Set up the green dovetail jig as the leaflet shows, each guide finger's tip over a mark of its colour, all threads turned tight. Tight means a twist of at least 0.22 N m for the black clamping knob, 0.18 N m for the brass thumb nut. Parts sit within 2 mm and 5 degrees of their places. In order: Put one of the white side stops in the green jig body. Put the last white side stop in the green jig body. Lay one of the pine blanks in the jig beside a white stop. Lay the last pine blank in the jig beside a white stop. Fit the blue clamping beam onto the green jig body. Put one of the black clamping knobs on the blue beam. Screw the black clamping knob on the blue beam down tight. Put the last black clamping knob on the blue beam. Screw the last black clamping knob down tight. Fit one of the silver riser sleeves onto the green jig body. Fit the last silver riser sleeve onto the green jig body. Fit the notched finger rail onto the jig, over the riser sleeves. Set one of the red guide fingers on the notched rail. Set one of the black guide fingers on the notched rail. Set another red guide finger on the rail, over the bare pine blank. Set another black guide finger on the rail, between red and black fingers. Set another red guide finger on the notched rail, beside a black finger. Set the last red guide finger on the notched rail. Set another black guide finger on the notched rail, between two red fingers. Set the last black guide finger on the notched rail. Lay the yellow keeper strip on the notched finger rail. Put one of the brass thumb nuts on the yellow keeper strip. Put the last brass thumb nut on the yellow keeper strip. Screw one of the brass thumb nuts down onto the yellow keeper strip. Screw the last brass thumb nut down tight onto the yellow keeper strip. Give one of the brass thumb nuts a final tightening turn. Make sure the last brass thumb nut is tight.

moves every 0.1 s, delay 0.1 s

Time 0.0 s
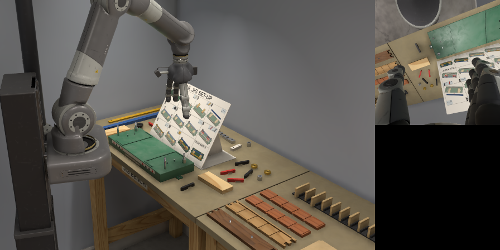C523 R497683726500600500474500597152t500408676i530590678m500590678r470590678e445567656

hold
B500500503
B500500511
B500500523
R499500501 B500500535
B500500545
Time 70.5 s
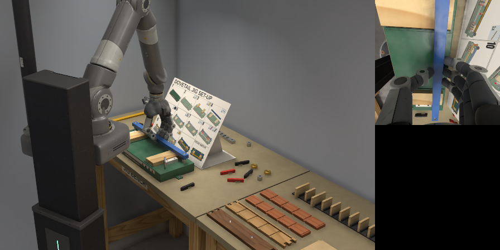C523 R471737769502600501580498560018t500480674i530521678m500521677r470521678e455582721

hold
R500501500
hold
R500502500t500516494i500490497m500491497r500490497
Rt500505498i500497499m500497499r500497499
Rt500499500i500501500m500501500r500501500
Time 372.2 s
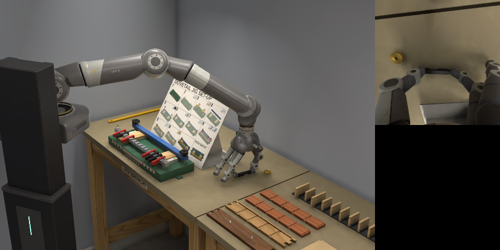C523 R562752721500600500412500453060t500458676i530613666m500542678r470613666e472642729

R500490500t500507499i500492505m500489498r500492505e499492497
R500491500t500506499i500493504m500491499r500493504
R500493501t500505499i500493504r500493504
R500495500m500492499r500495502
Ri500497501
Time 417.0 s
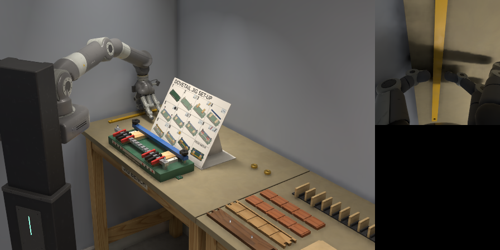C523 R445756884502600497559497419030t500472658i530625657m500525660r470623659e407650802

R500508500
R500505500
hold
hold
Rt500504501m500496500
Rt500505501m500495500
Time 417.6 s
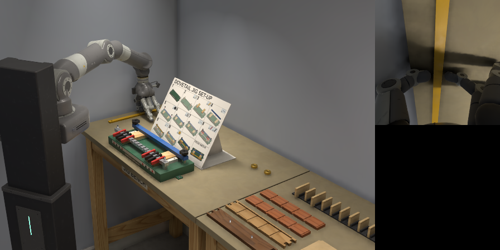C523 R445758884502600498559497419029t500473657i530625657m500525660r470623659e408652802

Rm500495500
Rt500503501m500495500
Rt500502501m500501500
Rt500502501m500501500
Rt500503501
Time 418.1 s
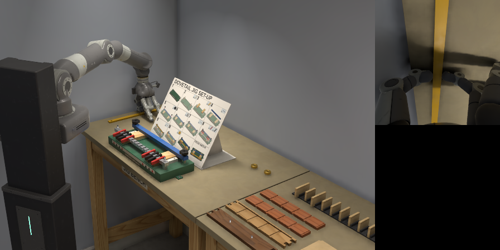C523 R445758885502600498559498419019t500478657i530625657m500521660r470623659e408652802

Rt500503501
R501504498t500503501
Rt500501499m500496498
Ri500498502m500495498r500499500
R501501498i500497503m500495498r500499501
R501497499t500501500r500499501
R500493499i500497502m500497499r500501499
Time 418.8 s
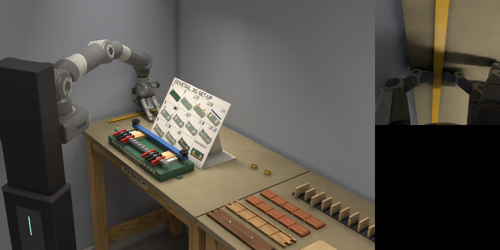C523 R445758884502600498559497419016t500480656i530623659m500519659r470620661e408652802

R500490500t500502500
R500489500t500502500i500498502m500497500
R500490500t500502499i500496503m500497499r500498501
R500491500t500503499i500495504m500496499r500496503
R500494500t500503501i500505495m500498502r500505496
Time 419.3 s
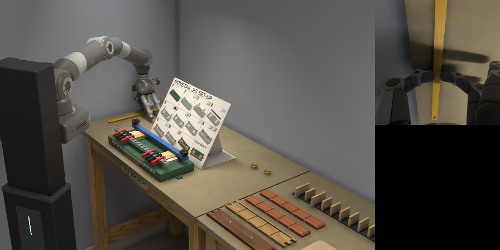C523 R446753884502600498559497419010t500482656i530620661m500515658r470620661e407648802

Rt500503502m500498503
Rt500503502m500498502
Rt500504501m500496501
Rt500504500m500495500
Rt500505500m500495500
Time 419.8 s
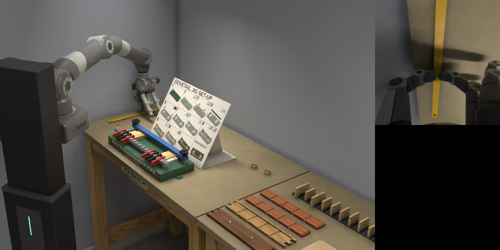C523 R446752884502600498559497419002t500486658i530619662m500511660r470625657e407647802

Rt500492500i500505496m500509500
Rt500484501m500517499
Ri500505496
Rt500490500
hold
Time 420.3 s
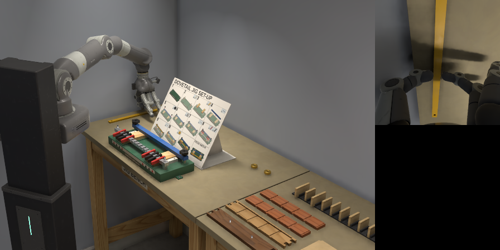C523 R446752884502600498559497419023t500476659i530623659m500522660r470625657e407647802

hold
hold
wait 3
R500498500
R499497499
R499500499
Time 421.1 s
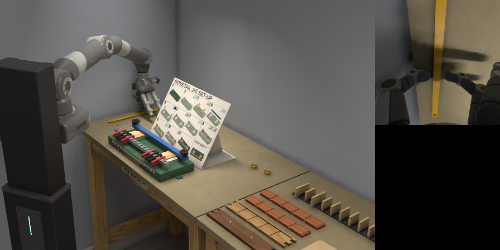C523 R446752884502600498559497419030t500472658i530625657m500526660r470625657e407647802

R500504500
R500504500
hold
R500500500
R500500500
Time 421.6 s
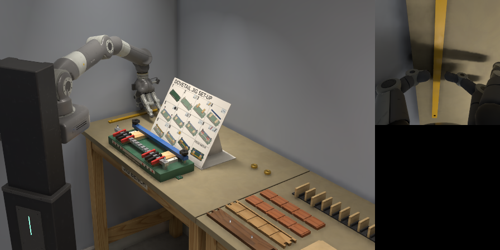C523 R445753884502600498559497419030t500472658i530625657m500526660r470625657e407647802

R500502500
R500506500
R500511500
R501512501
R501510500
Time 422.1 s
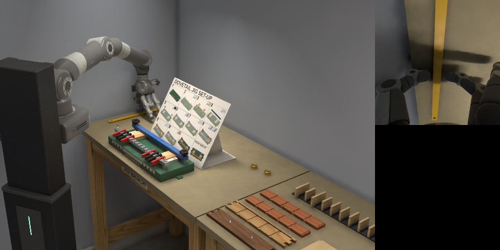C523 R445755884502600497559497419030t500472658i530625657m500526660r470625657e407650802

R500508499
R500505500
R500505500
Rt500499501
hold
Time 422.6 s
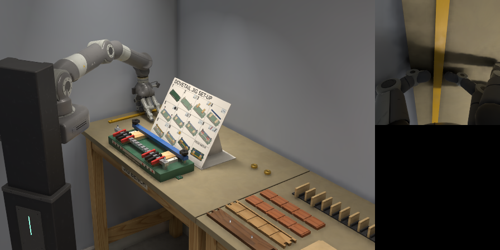C523 R445758885502600498559498419029t500473657i530625657m500526660r470625657e408652802

hold
R501506499t500499502m500500501
R501507499
hold
Rt500498503
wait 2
Rt500503502m500496501
Rt500504501
Rm500495500
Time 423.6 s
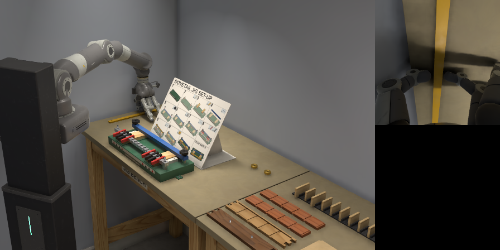C523 R445758885502600499559498419026t500474657i530625657m500524660r470625657e408652802

R501508498m500495500
Rt500502501m500500501
Rt500497501
Rt500503499i500497502m500491497r500498501
Rt500509496i500494505m500482491r500495504
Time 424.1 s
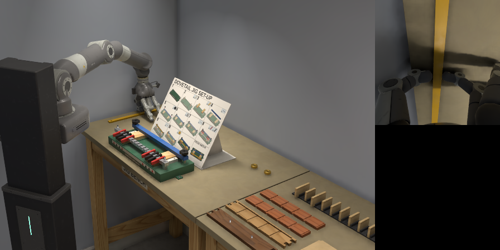C523 R445758885502600499559498419021t500476656i530625657m500520659r470624657e408653802

Rt500514494i500493506m500477487r500493506
Ri500492506m500481489r500492506
R501504497t500514495i500492506m500480489r500492506
R500501498i500492506m500479489r500492506
R499498499t500514494i500492506m500478487r500492506
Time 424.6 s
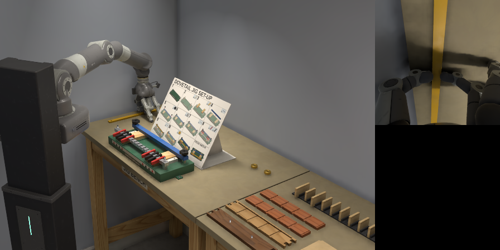C523 R446758884502600498559497419013t500479656i530616664m500516658r470617663e408653802

R499495500t500514494i500492505r500492505
R500491500t500516493i500492505m500476486r500492505
R500486500i500492505r500492505
R500486500t500515492i500492505m500476485r500492505
R500490500t500515491i500492505m500475484r500492505
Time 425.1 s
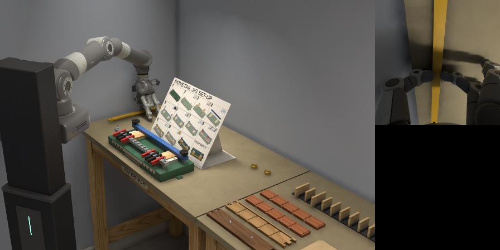C523 R445754884502600497559497419012t500480658i530605671m500516660r470606671e407649802

Ri500493504r500493504
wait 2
R500499500
hold
R498495495500499500500
R494489485500497500500
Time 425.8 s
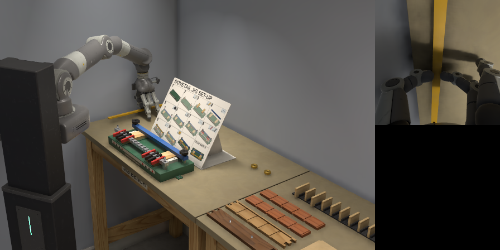C523 R445752884502600498559497419012t500480658i530598676m500516660r470598675e407647802

R490482476501496500500
R488481469501495500500
R486481466500494500500
R484480461499493500500
R482478457500493500500
